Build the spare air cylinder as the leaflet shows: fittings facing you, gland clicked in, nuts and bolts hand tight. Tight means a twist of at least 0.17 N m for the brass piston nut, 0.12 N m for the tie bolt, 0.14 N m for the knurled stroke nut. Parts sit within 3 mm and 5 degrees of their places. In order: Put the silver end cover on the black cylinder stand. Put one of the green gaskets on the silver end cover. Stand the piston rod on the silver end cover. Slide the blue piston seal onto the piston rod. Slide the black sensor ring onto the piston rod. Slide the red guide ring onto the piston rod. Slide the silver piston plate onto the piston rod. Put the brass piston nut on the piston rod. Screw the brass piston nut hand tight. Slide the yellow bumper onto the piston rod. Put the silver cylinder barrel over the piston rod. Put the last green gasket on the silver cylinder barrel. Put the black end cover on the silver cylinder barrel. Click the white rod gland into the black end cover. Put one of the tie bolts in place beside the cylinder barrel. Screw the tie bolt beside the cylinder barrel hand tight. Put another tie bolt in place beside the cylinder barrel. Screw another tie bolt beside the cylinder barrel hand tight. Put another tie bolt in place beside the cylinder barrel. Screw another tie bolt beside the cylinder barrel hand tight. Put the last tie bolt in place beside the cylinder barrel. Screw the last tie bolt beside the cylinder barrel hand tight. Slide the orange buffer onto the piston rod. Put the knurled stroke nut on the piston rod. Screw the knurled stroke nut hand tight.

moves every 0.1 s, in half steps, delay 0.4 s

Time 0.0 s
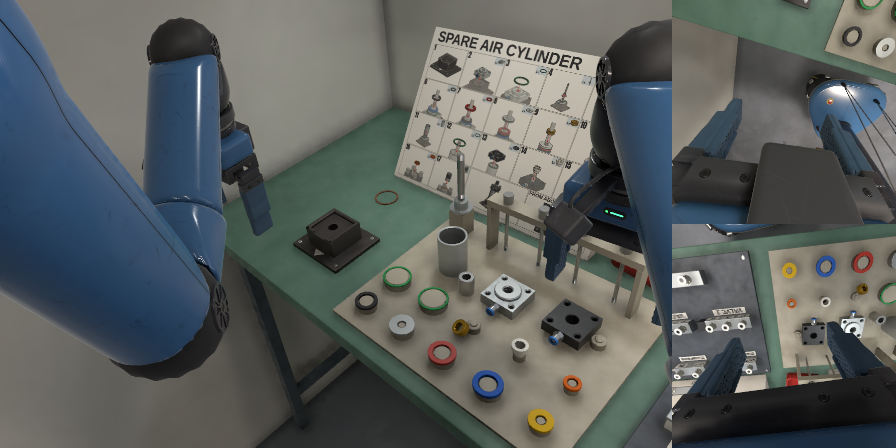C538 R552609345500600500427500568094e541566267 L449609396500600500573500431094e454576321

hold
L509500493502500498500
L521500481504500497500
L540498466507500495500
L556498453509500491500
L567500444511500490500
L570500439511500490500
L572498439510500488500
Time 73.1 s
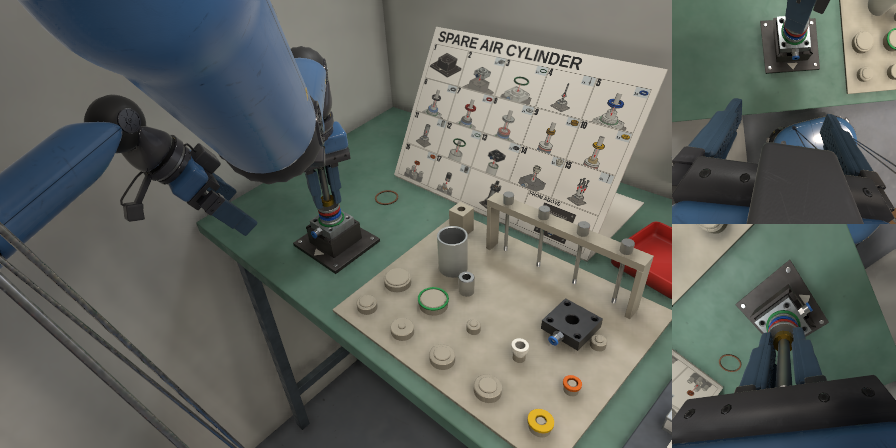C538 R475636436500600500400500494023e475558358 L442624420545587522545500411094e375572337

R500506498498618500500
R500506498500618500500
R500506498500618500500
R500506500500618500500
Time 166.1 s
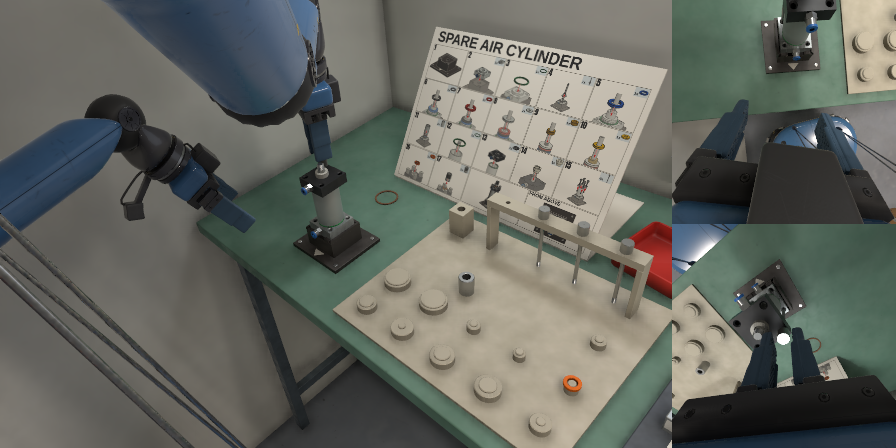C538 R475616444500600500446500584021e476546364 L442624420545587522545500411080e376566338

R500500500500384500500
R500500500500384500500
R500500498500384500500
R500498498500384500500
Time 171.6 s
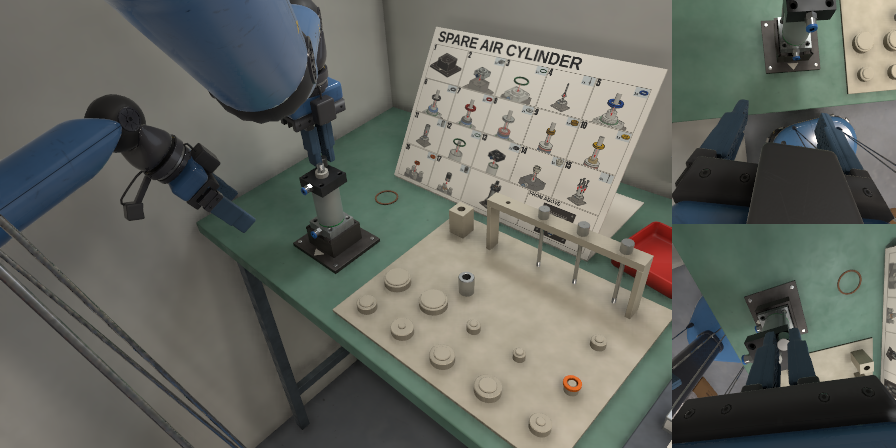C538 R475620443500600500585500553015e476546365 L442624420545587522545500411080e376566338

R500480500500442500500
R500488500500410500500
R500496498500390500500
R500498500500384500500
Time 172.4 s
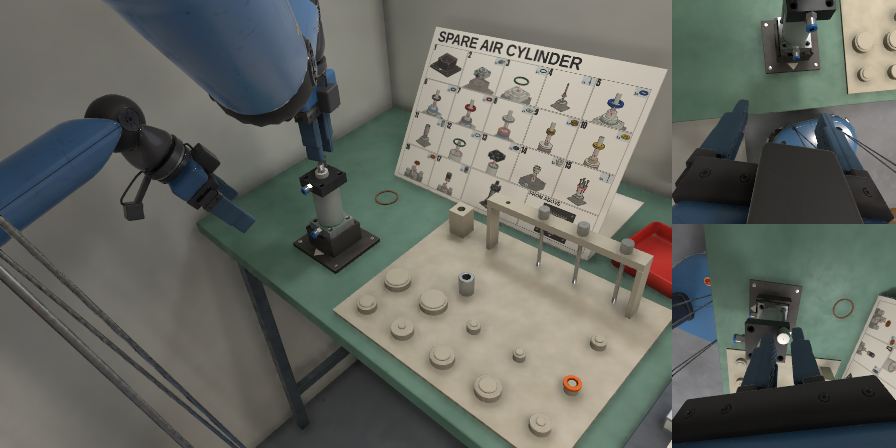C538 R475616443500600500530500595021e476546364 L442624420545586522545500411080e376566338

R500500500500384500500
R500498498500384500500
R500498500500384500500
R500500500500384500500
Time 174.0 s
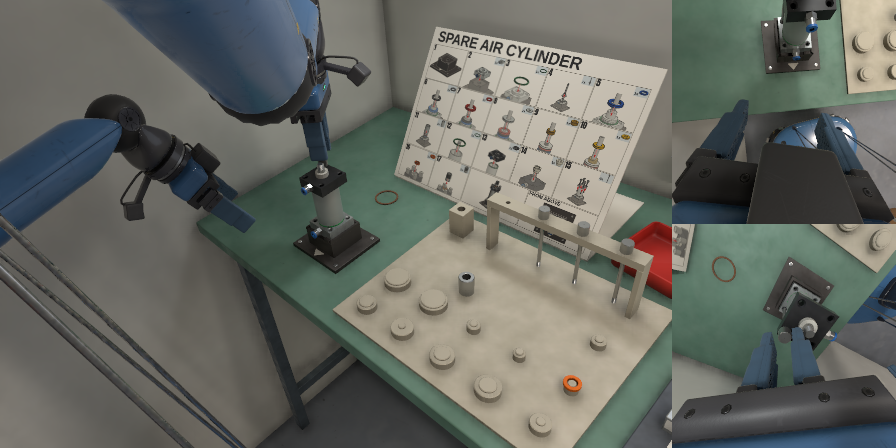C538 R475616444500600500507500400021e476546365 L442624420545587522545500411080e376566338

R500518500500458500479
R500508502500482500500
hold
hold
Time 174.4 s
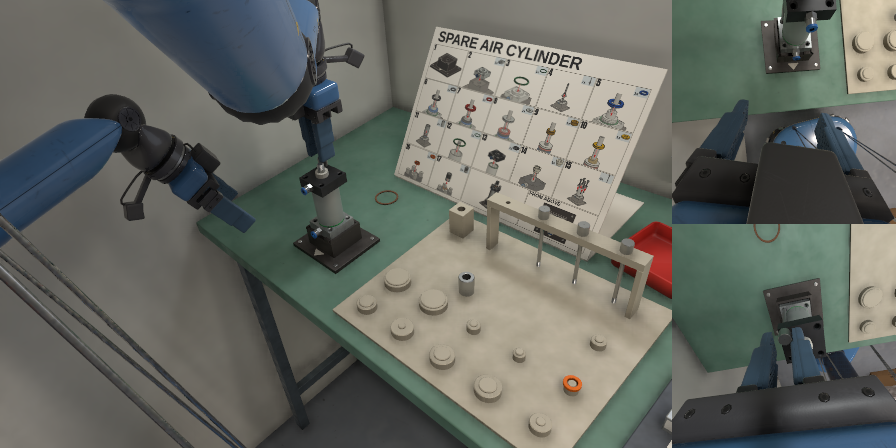C538 R475618443500600500575500434021e476546365 L442624420545587522545500411080e376566338

hold
hold
R498500498500526500500
R498500498500572500500
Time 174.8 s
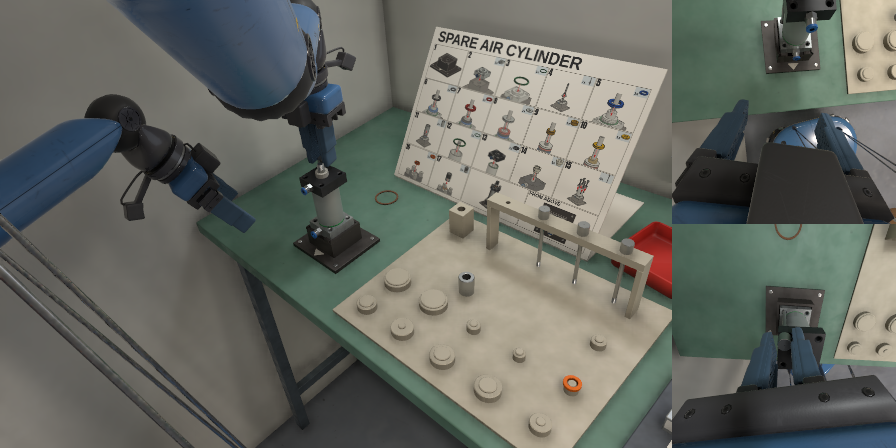C538 R476620444500600500583500444015e476545365 L442624420545587522545500411080e376566338

R498500498500604500500
R498500500500614500500
R498500500500616500500
R498500500500616500500
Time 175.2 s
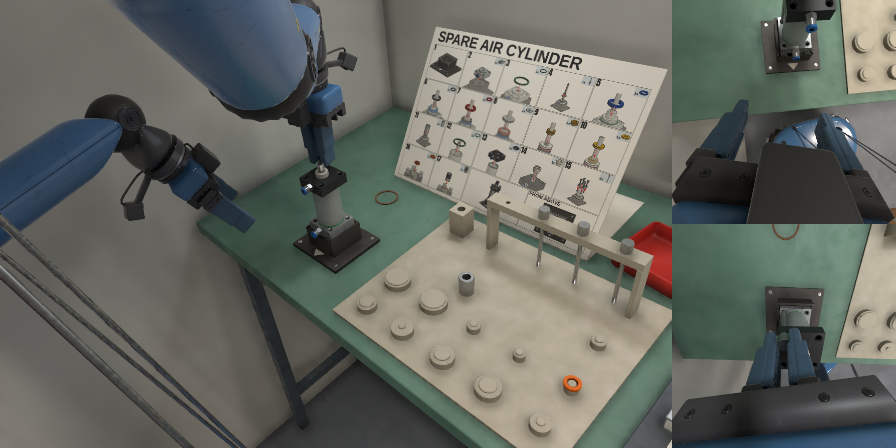C538 R476620444500600500574500432014e476546365 L442624420545587522545500411080e376566338

R498500500500616500500
R498500500502614500500
R498500500502616500500
R498500500500616500500
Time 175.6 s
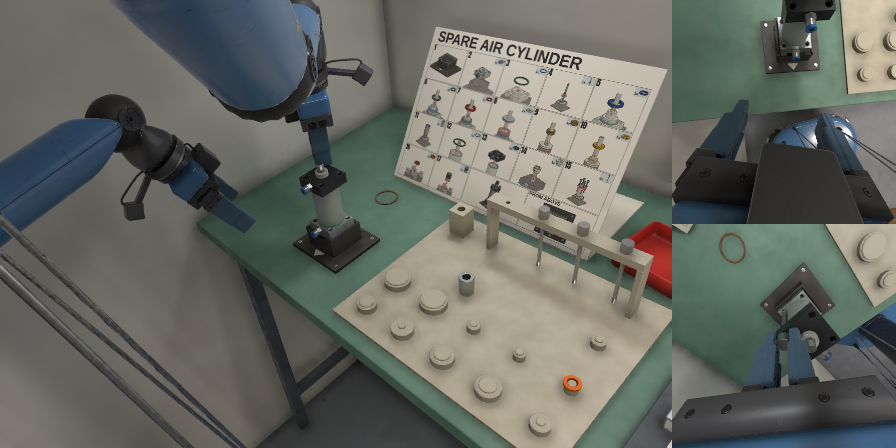C538 R476620443500600500496500400014e476546365 L442624420545587522545500411080e376566338

R500500502500616500500
R500500502500616502500
R500500502502614502500
R500500502502614500500
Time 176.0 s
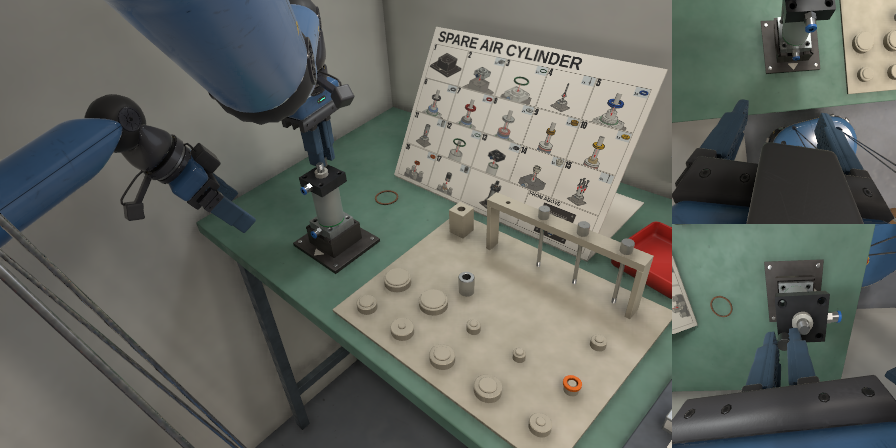C538 R475620443501600500421500439014e475546365 L442624420545587522545500411080e376566338

R500500502500616500500
R500500502500616500500
R500500502500616500500
R500500500500616500500
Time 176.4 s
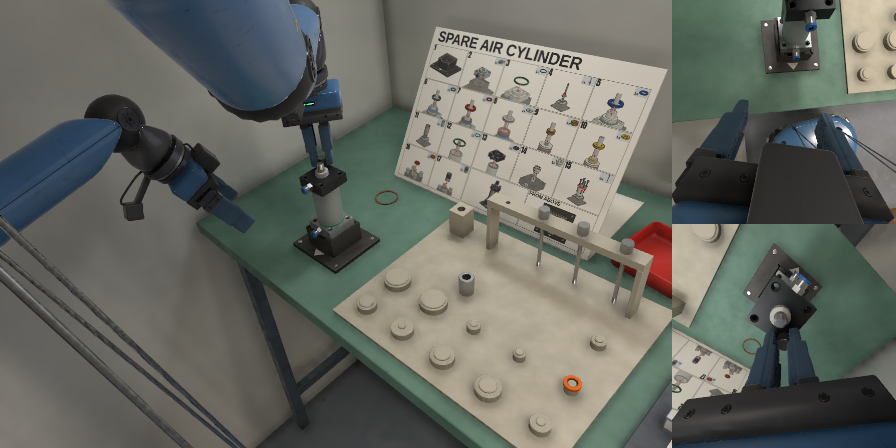C538 R475620443500600500402500521014e476546365 L442624420545586522545500411080e376566338

R500500500500616500500
R500500500500616500500
R500500500500614500500
R500500500500614500500
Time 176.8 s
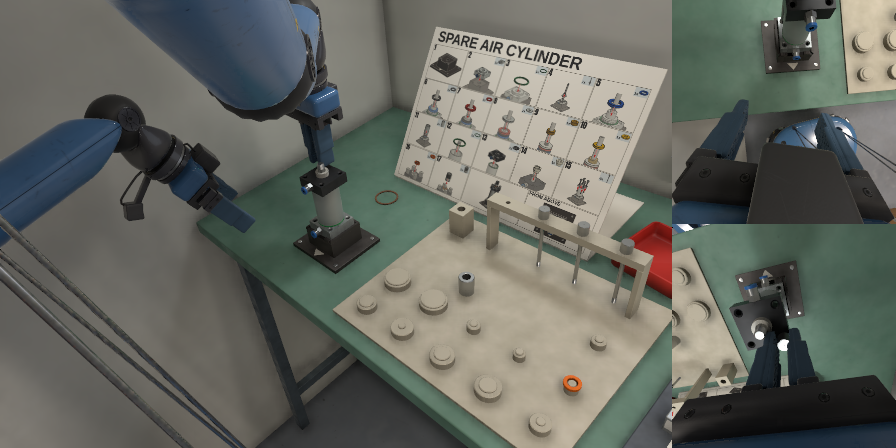C538 R475620443500600499444500583014e476545365 L442624420545586522545500411080e376566338

R500500500500616500500
R500500500500616500500
R500500500500590500500
R500500500500544500500
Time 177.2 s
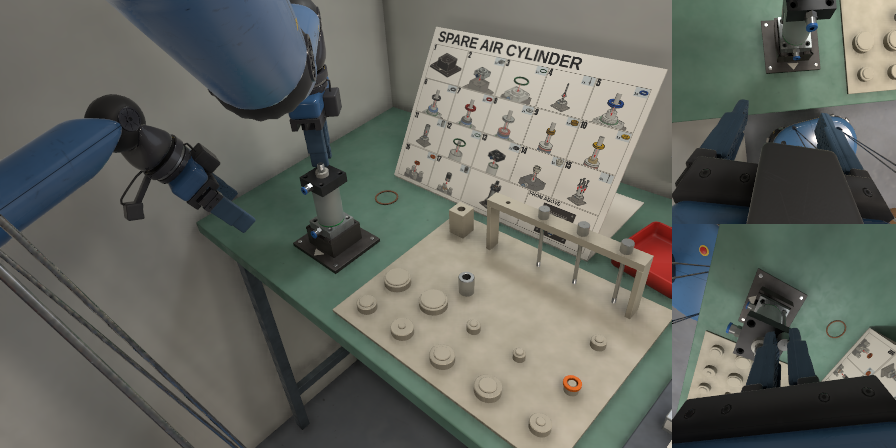C538 R475620444500600500538500592014e476545365 L442624420545586522545500411080e376566338

R500500498500512500500
hold
hold
R500500498500500500514
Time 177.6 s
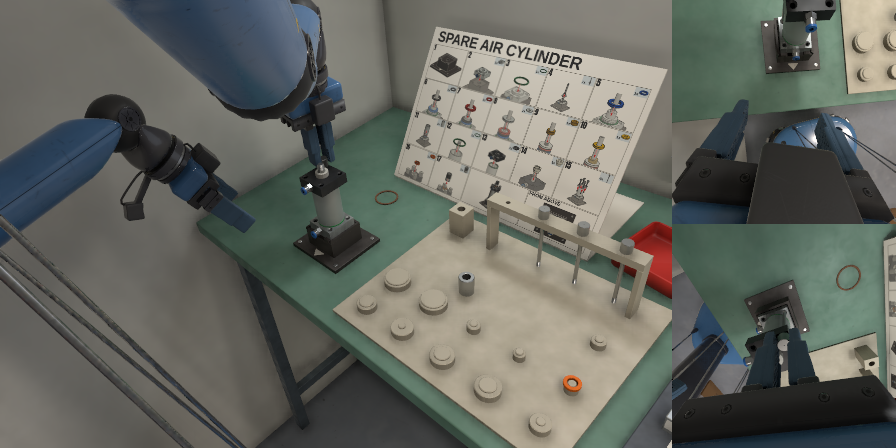C538 R475620444500600500590500544015e476545365 L442624420545587522545500411080e376566338

R500500498500500500505
hold
hold
R500488500
R500468500
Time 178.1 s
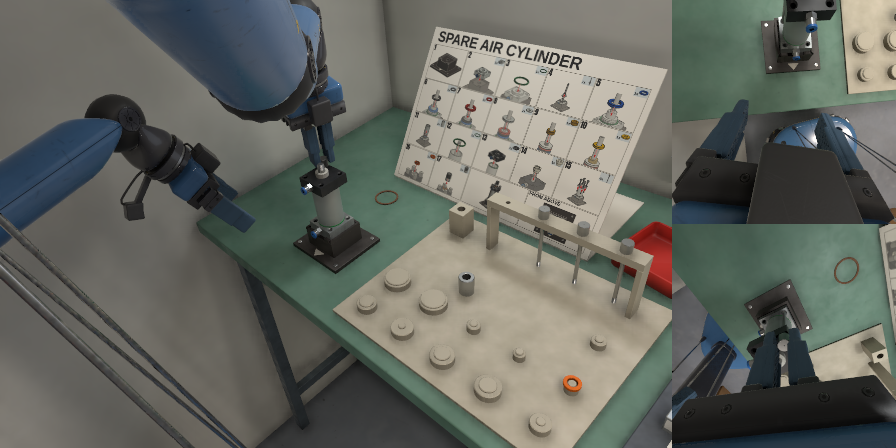C538 R475620444500600500590500543015e476546365 L442624420545587522545500411080e376566338

R519466492500492500510
R554480475500478500500
R584498460500462500500
R600512452500446500500
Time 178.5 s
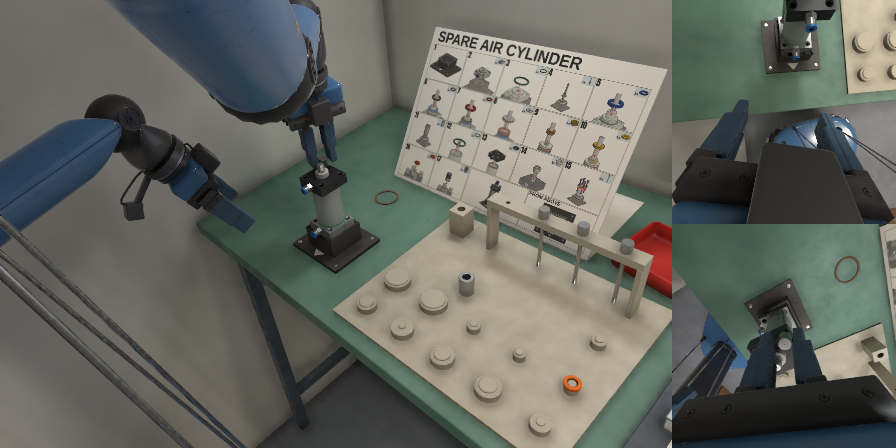C538 R475618443500600500590500543020e476547364 L442624420545587522545500411080e376566338

R606520452498438500500
R608522451498438500500
R606520452500438500500
R604518452500436498500
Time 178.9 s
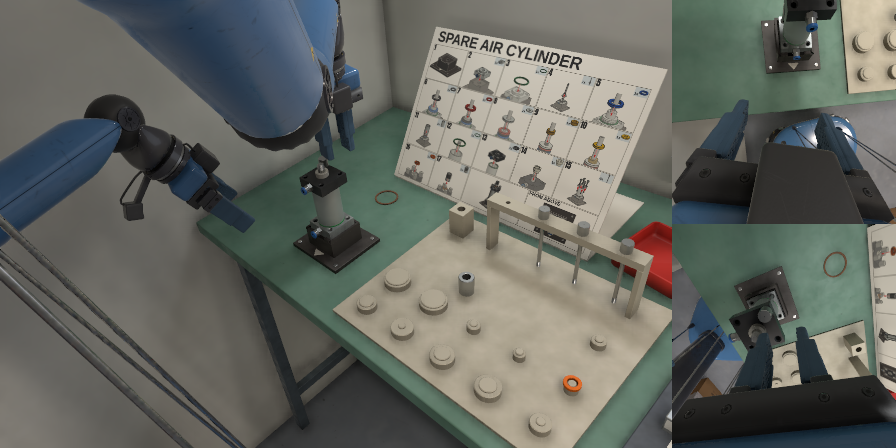C538 R488615437500600500579500561030e482554356 L441624420545586522545499411080e376566338

R604518452500436498500
R606520450500436500500
R606520452500438500500
R606518452500438498500
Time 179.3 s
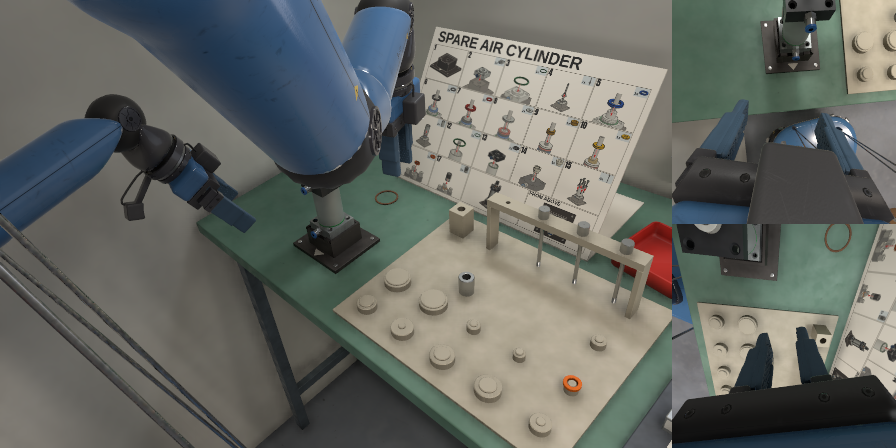C538 R512619426499600500542500591030e491558349 L442624420545586522545500411080e376566338

R602514454500444498500
R594510457500454500500
R579504464500466500500
R556500472500478498500
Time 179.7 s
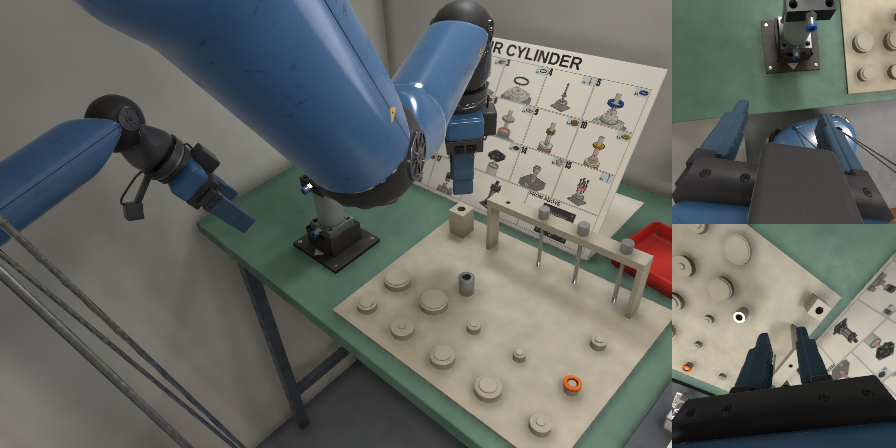C538 R535624415500600500496500600030e500558344 L442624420545586522545500411080e376566338

R531498485500488498500
R512500495
hold
hold
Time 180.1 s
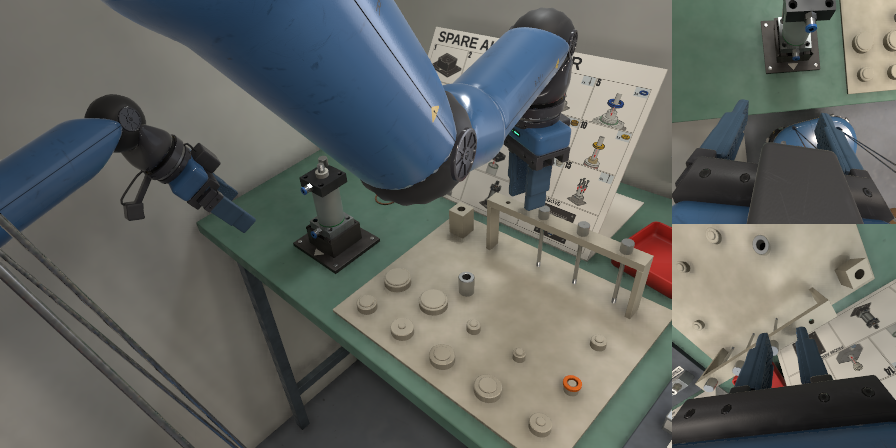C538 R554626406499600500465500594030e508556342 L442624420545587522545500411080e376566338

hold
R498510498
R498520498
R498524500
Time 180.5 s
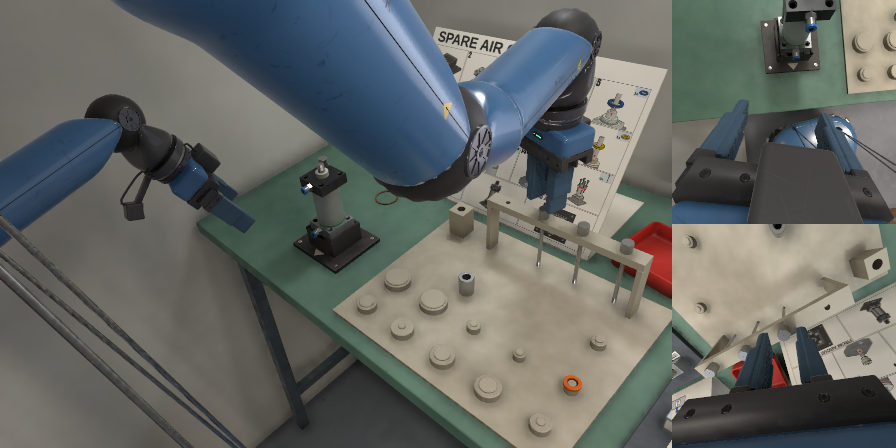C538 R557626405500600500462500592030e509556342 L442624420545586522545500411080e376566338

R500520500500498500480
R500510500
R500502500
hold
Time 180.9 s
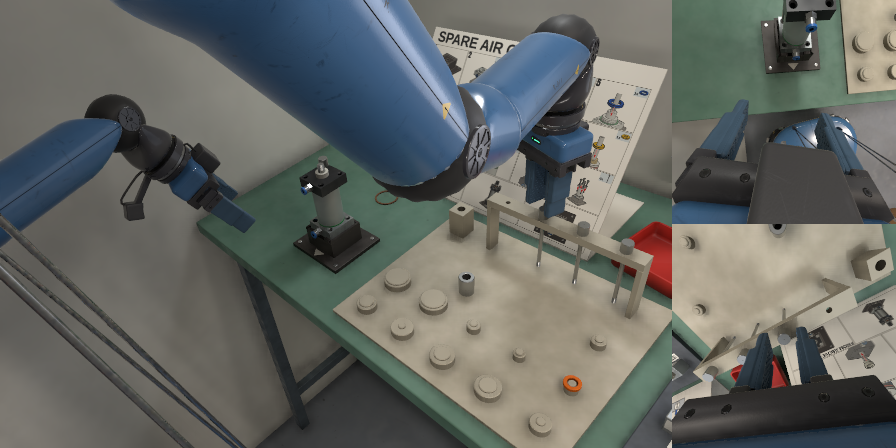C538 R556629405500600500462500592030e509556342 L442624420545587522545500411080e376566338

hold
hold
R500496500
R500478500500500500494
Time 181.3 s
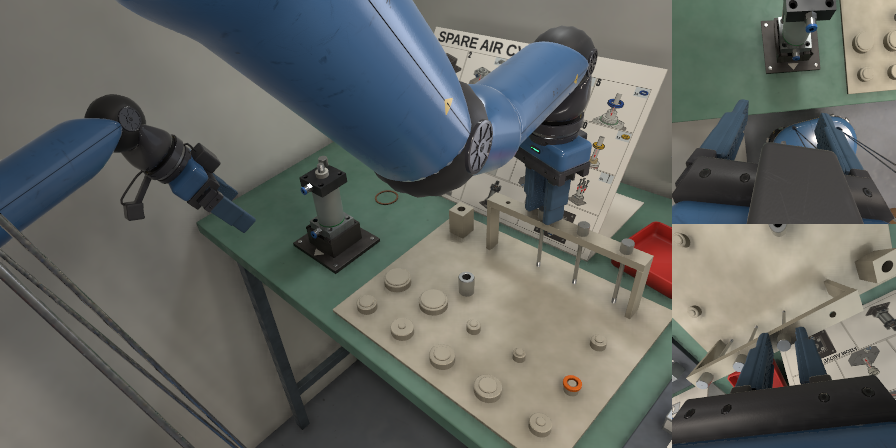C538 R556631405500600500461500592015e509556343 L442624420545587522545500411080e376566338

R500456500
R500440500
R500430500
R500426498
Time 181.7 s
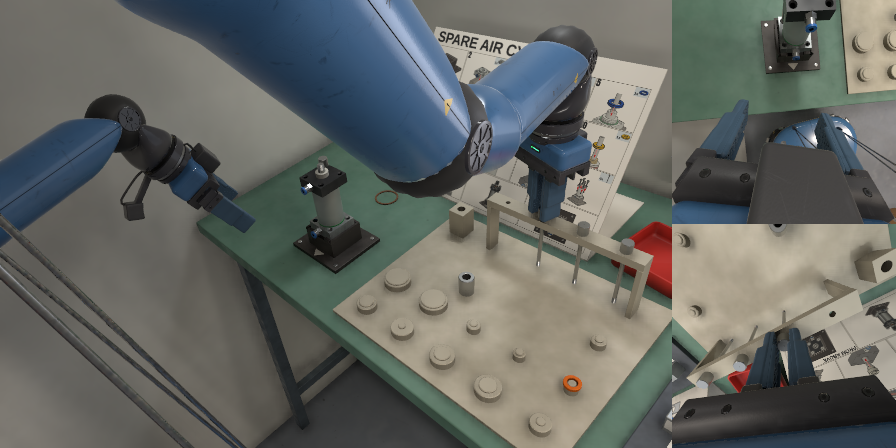C538 R556629405500600500461500592015e509556342 L442624420545587522545500411080e376566338

R500426500
R500426500
R496428502498498500500
R477436510498482500500
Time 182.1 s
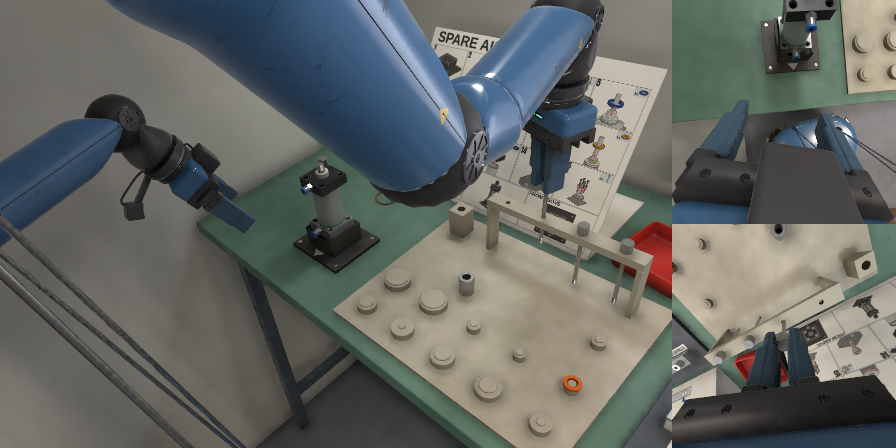C538 R556614405500600500461500592015e508557341 L442624420545586522545500411080e376566338

R456450518500464500500
R448472523500444500500
R450490527500430500500
R453496529500424500500
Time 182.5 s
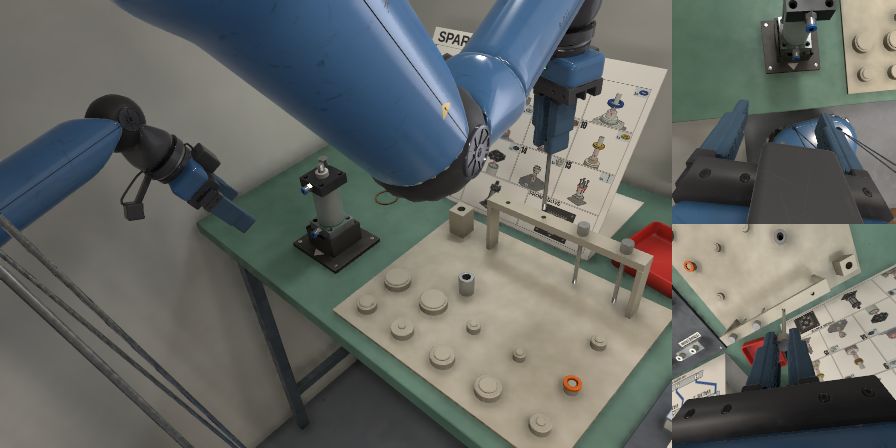C538 R554599406500600500456500590015e508556343 L442624420545587522545500411080e376566338

R453496529500422500500
R450496527500422502500
R450498525500422502500
R450498523500424500500
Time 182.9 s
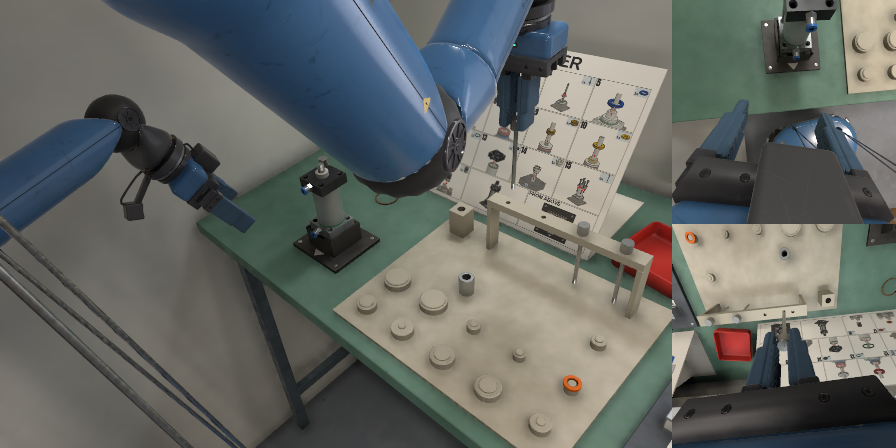C538 R544595412501600500419500558015e503556345 L442624420545586522545500411080e376566338

R448496521500424500500
R448496519500422500500
R447496517500422500500
R447496515500424500500
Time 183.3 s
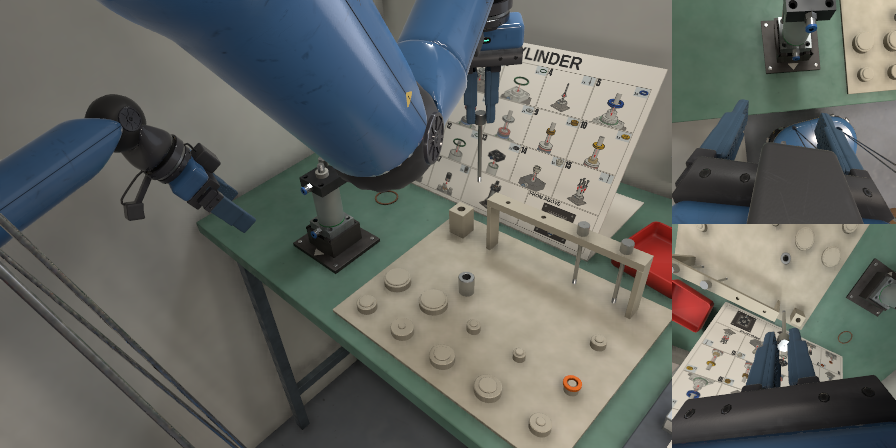C538 R533595417500600500400500503015e499556348 L442624420545587522545500411080e376566338

R447496513500424500500
R447498511500422500500
R447496511500422500500
R447496509500424502500
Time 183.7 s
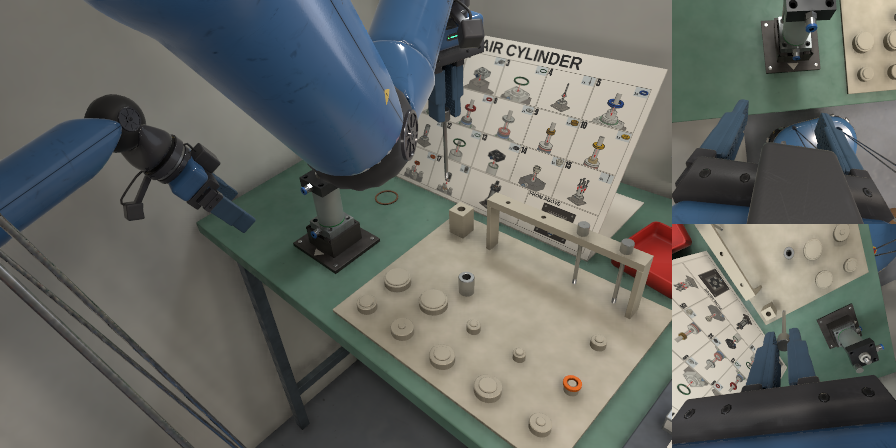C538 R521594422500600500415500447015e494557349 L442624420545587522545500411080e376566338

R444496507500424502500
R442498506500422500500
R444498505500422500500
R444496503500422500500
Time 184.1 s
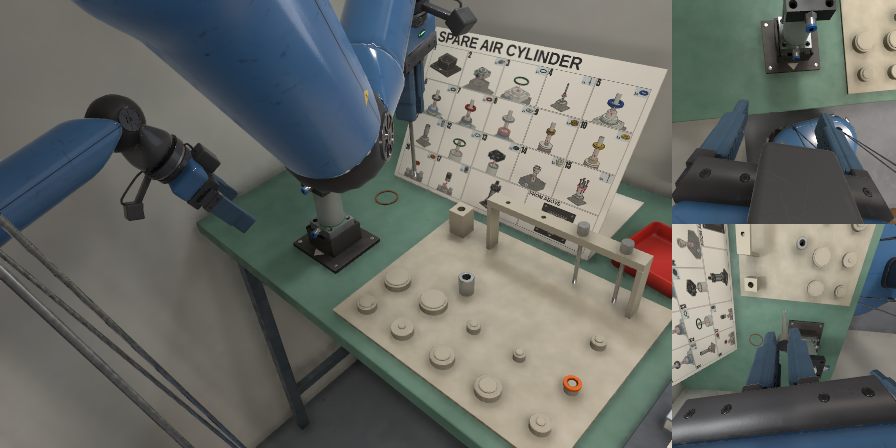C538 R509593424500600500459500409015e490557350 L442624420545587522545500411080e376566338

R442496502502424502500
R438498502500424502500
R436500504500426500500
R436502508500434500500
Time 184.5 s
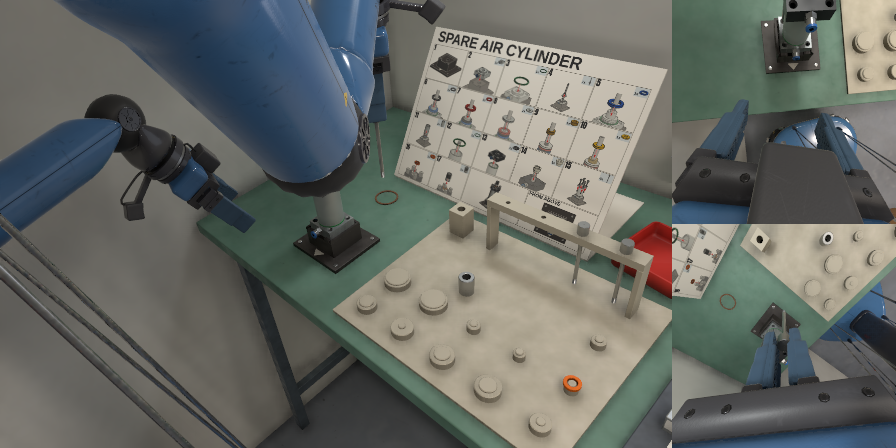C538 R497593425500600500518500402015e484558350 L442624420545587522545500411080e376566338

R439504512500442500500
R449504513500454500500
R461504510500468500500
R478502506500484502500
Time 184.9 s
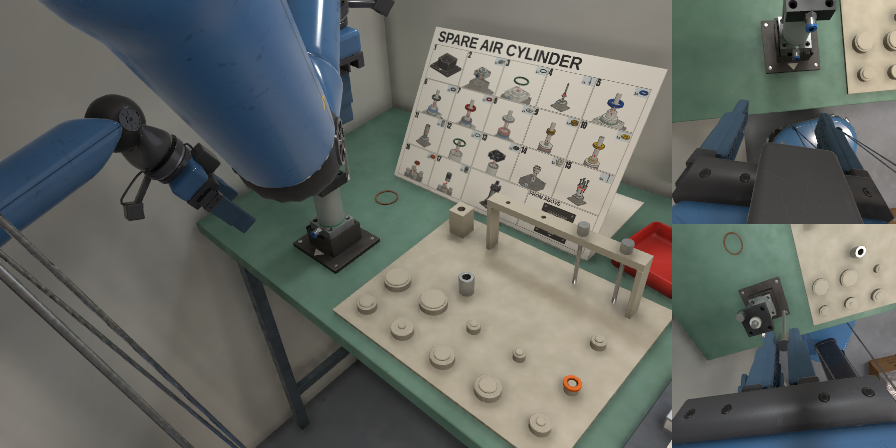C538 R483593427500600500566500425015e479558350 L442624420545587522545500411080e376566338

hold
hold
R502498498
R500500498
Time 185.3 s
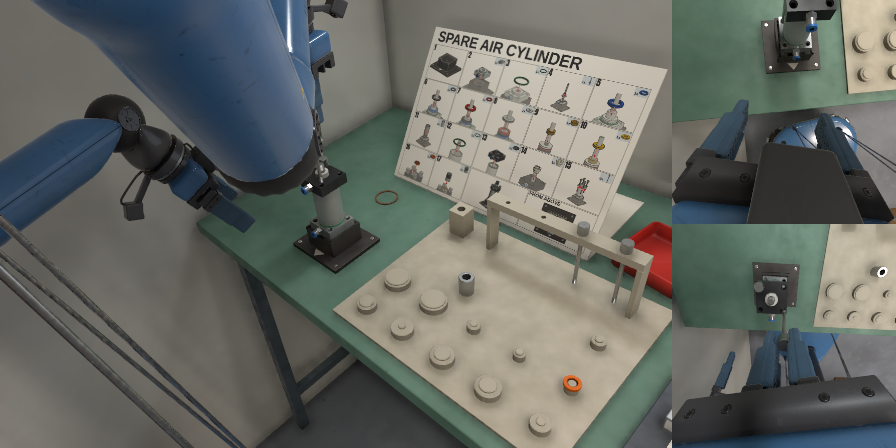C538 R474594429500600500583500445015e475557352 L442624420545586522545500411080e376566338

R502508500500500498500
R502516500
R502518498
R502516498502500500500
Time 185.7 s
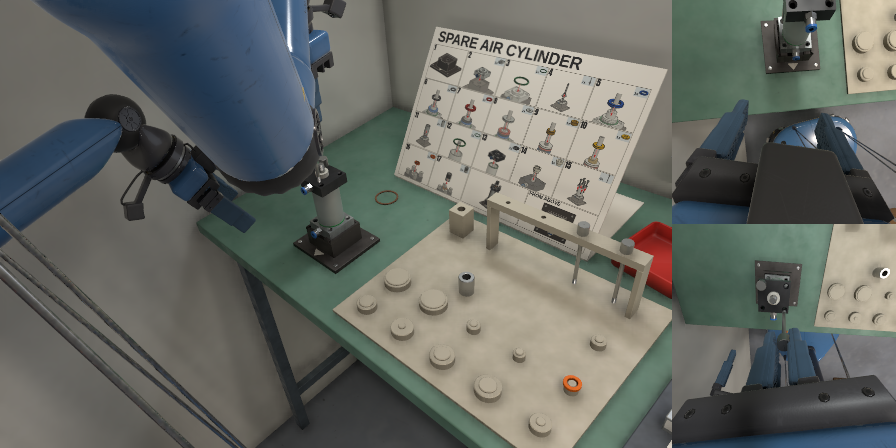C538 R475594429499600500583501445015e476557352 L442624420545587522545500411080e376566338

R500510498
R500504500
R500500500
hold
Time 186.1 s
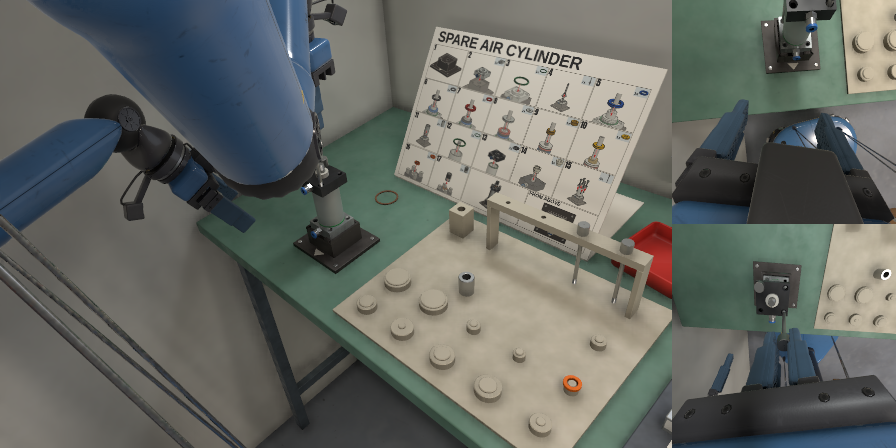C538 R475597429500600500583500445015e476558351 L442624420545587522545500411080e376566338

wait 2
R500516500
R500538500
R500560500
R500574500
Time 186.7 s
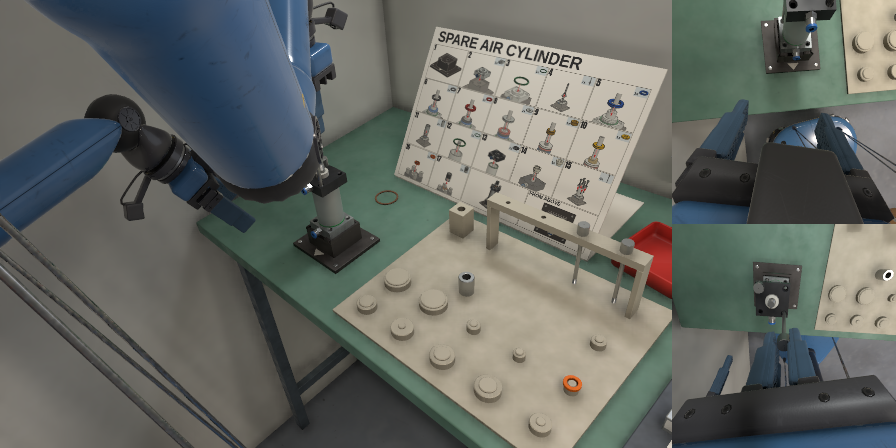C538 R475598429500600501583500445015e475558351 L442624420545587522545500411080e376566338

R500568498
R500556498
R500538498
R500522498
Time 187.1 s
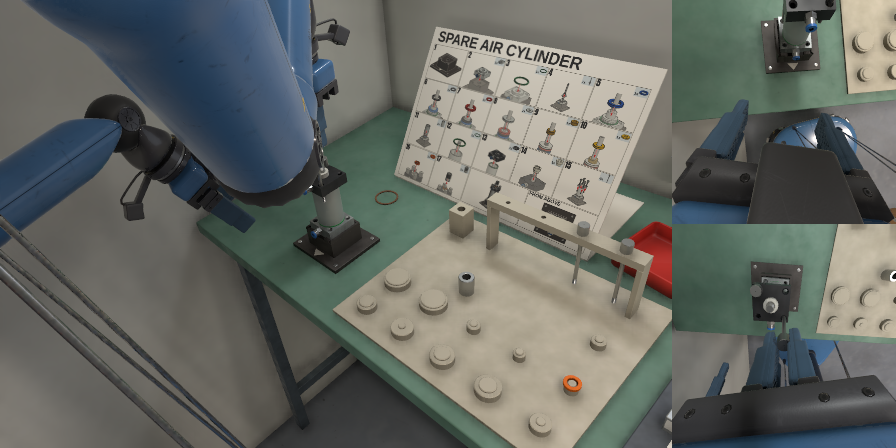C538 R475608429500600500583500445015e475559349 L442624420545587522545500411080e376566338

R500510498
hold
hold
R500504500500548500500
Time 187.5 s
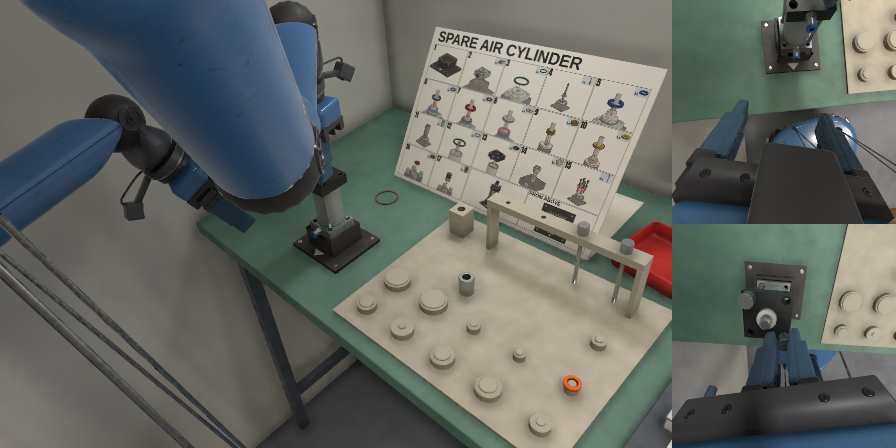C538 R475619429500600501583500445015e475559348 L442624420545587522545500411080e376566338

R500504498500596500500
R500504498500612500500
R500504498498614500500
R500504498498614500500
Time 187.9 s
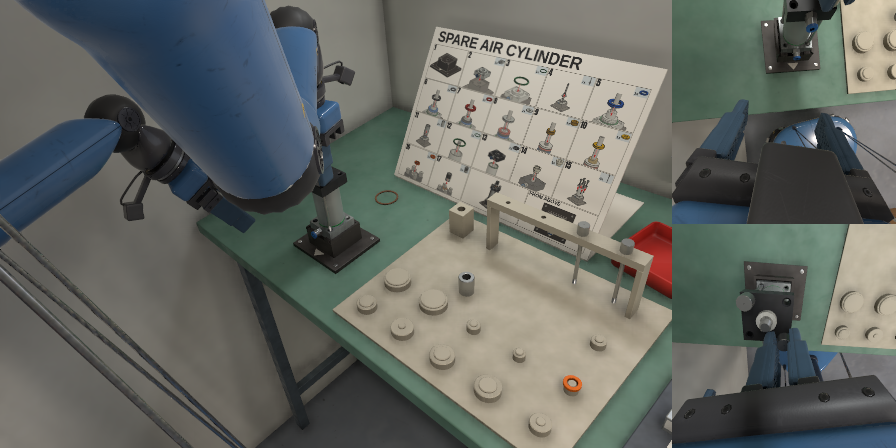C538 R475619429500600501581500441015e475559349 L442624420545586522545500411080e376566338

R500504498500616500500
R500504498500616500500
R500504500500616500500
R498504500500616500500
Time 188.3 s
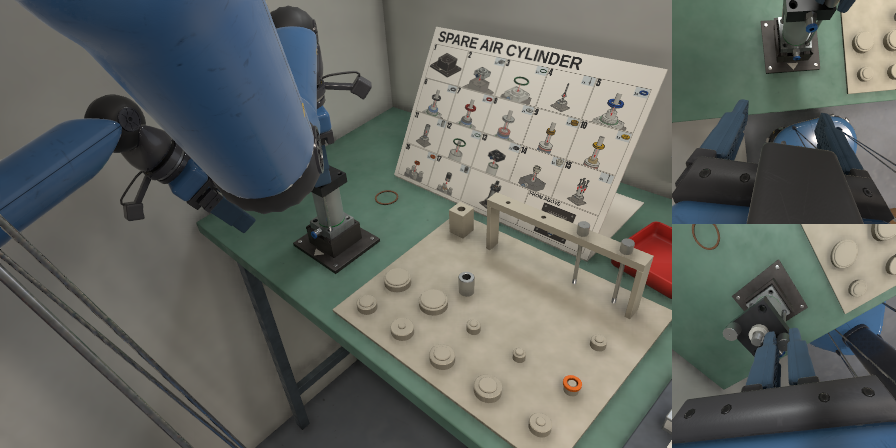C538 R475619429500600500510500401015e475559349 L442624420545586522545500411080e376566338

R498504500500614500500
R498504500500614500500
R500504500500616500500
R500504500500616502500
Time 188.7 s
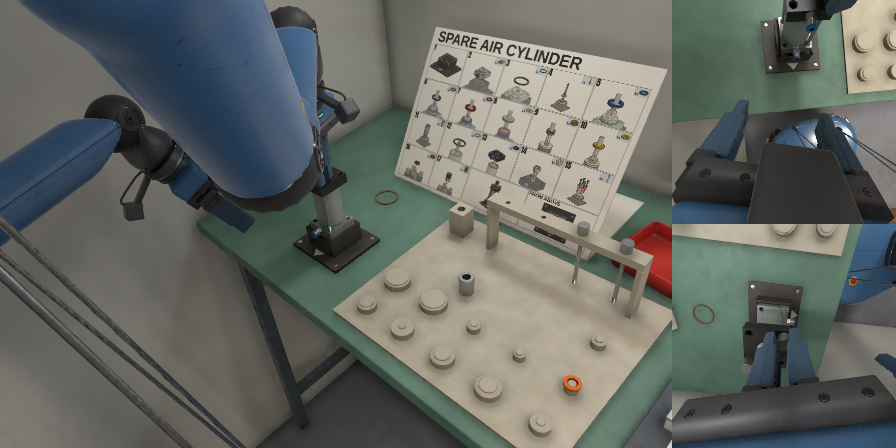C538 R475619429501600500431500428015e475559349 L442624420545586522545500411080e376566338

R500504500500616500500
R500504500500616500500
R500504500500614500500
R500504502500614500500
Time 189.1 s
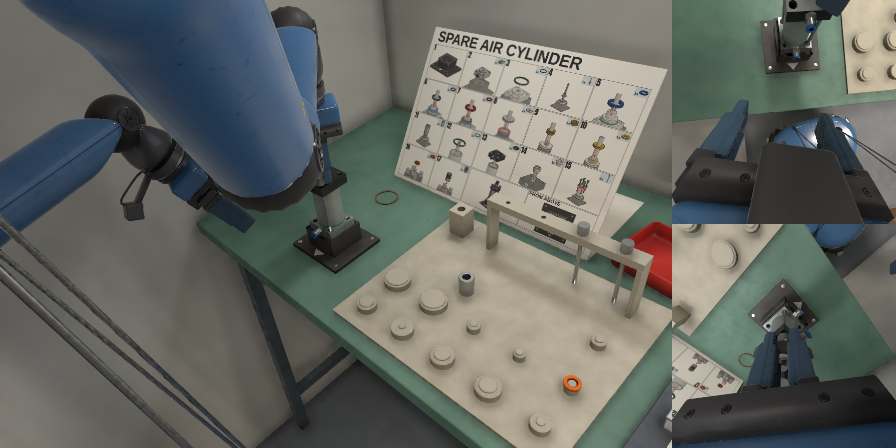C538 R475619429500600500400500506015e475559349 L442624420545586522545500411080e376566338

R500504502500616500500
R500504502500616500500
R500504500500616500500
R500504500502616500500
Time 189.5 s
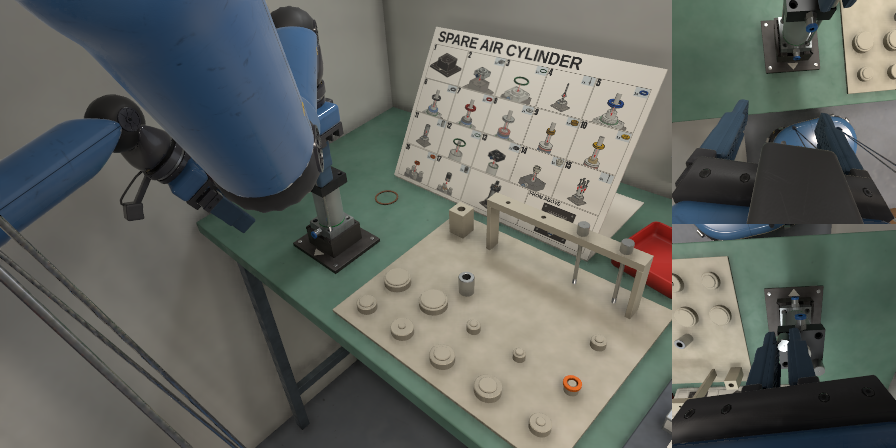C538 R475619429500600500439500579015e475559349 L442624420545586522545500411080e376566338

R500504500500614500500
R502504500500614500500
R502504500500608500515
R500504500500568500506
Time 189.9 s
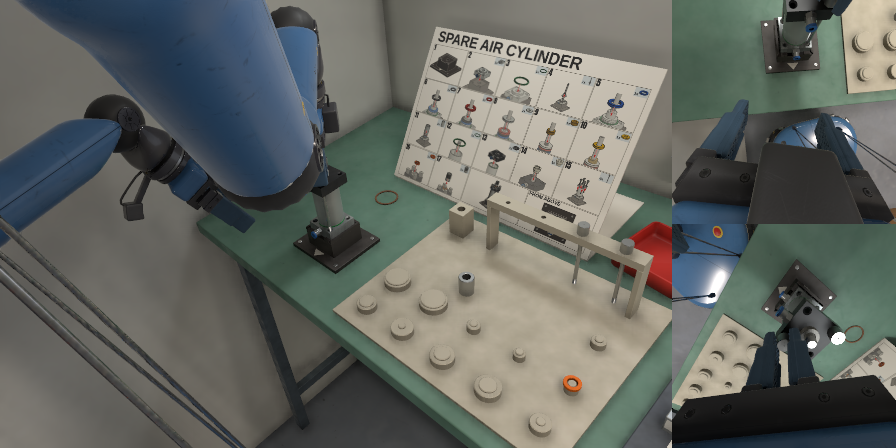C538 R474619429500600500521500598015e475559349 L442624420545586522545500411080e376566338

R500504500500524500500
hold
hold
hold
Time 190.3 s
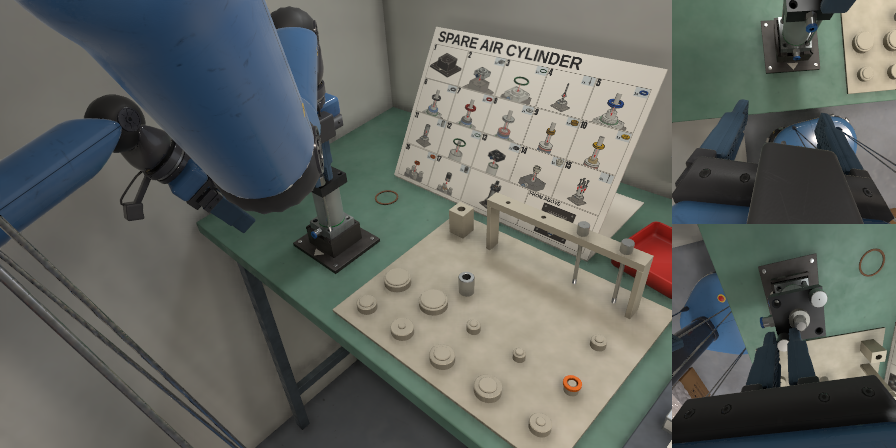C538 R475620429500600500585500553015e475559349 L442624420545586522545500411080e376566338

R500500500500498500500
R500490500500482500500
R500480500500458500500
R500482500500426500500
